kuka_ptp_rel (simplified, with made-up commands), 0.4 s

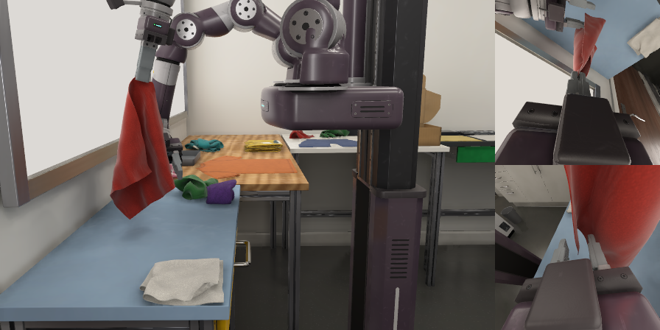R joints -4 55 41 71 -111 -70 15, 374 30 930, -32 86 -41, 94 34 -1, 39. L joints -23 -2 26 106 -10 36 -124, 415 64 1156, 26 1 -97, -41 91 -10, 2. Torso joints 810. Base. Camera 183 993 1136, 0 -98 -19, -100 0 -1

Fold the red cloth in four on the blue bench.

R: PTP_REL {A1 0.01, A2 -0.01, A3 -0.04, A4 0.03, A5 -0.06, A6 -0.08, A7 0.12}
R: GRIP(22.7)
L: GRIP(3.0)
